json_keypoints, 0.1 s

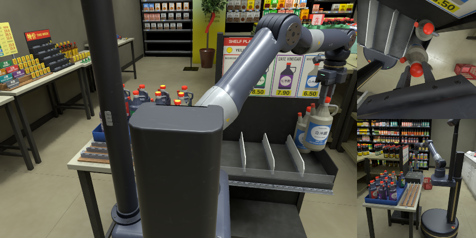R 453 -471 299, 0 0 -100, 64 -77 0, 30. Base. Camera -480 -59 642, 89 16 -44, 16 -99 -2
{"arm": {"points": [453.1, -471.1, 419.1, 436.6, -452.0, 299.1, 468.7, -490.9, 299.1]}, "base": [0.0, 0.0, 0.000]}

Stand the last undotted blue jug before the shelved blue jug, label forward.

{"arm": {"points": [452.8, -470.2, 421.8, 445.9, -462.9, 301.8, 458.8, -478.5, 301.8]}}
